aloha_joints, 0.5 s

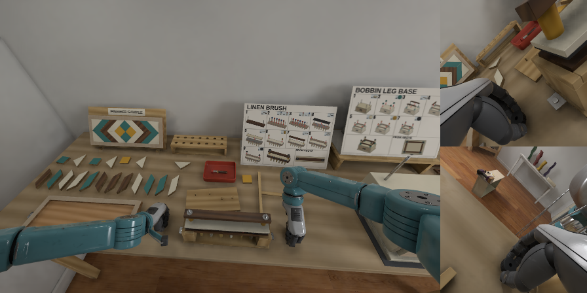R joints 64 26 -95 59 96 -91 -146, 393 -231 776, 0 0 -100, -100 1 0, 19, tips 15 28 124, 21 64 126, 4 62 124. L joints 45 53 -89 110 4 -57 87, 405 230 778, 0 0 -100, -100 0 0, 20, tips 15 -30 124, 21 -66 125, 4 -64 125. Torso joints 362. Base. Camera 133 5 1424, 74 4 -67, 5 -100 0
[0.788, 0.923, -1.559, 1.914, 0.075, -0.987, 1.522, 0.20, 0.015, -0.030, 0.124, 0.021, -0.066, 0.125, 0.004, -0.064, 0.125, 1.122, 0.448, -1.657, 1.029, 1.682, -1.583, -2.555, 0.20, 0.015, 0.028, 0.124, 0.021, 0.064, 0.126, 0.004, 0.062, 0.124, 0.362, 0.000, 0.000, 0.000]

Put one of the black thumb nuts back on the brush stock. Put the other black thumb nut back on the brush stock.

[0.837, 0.969, -1.535, 2.039, 0.148, -1.094, 1.509, 0.05, 0.017, -0.046, 0.119, 0.020, -0.054, 0.122, 0.004, -0.060, 0.123, 1.184, 0.512, -1.650, 1.184, 1.697, -1.639, -2.491, 0.04, 0.017, 0.047, 0.119, 0.020, 0.050, 0.121, 0.004, 0.058, 0.123, 0.362, 0.000, 0.000, 0.000]
